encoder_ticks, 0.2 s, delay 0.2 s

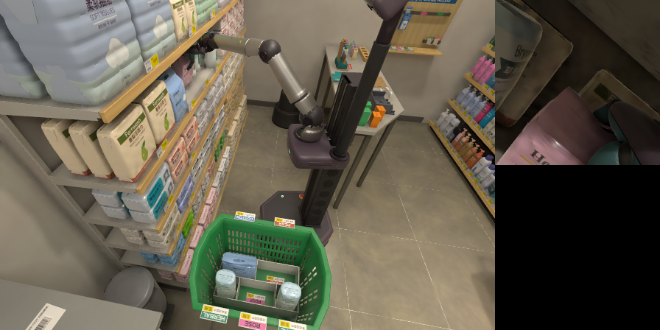R joints 31 45 -13 50 -122 -37 123, 731 -372 1185, 43 -7 -90, 89 -16 44, 51, tips 16 18 124, 20 90 128, 3 78 125, -13 85 122, -28 86 109. Torso joints 683. Base. Camera 381 964 1702, -1 -72 -69, -100 0 2
2398,2558,1900,2616,661,1622,3444,51,16,18,124,20,90,128,3,78,125,-13,85,122,-28,86,109,683,0,0,2048

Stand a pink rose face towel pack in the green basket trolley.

2399,2541,1899,2631,660,1618,3443,37,16,33,121,20,90,127,4,72,124,-13,84,122,-28,85,109,683,0,0,2048
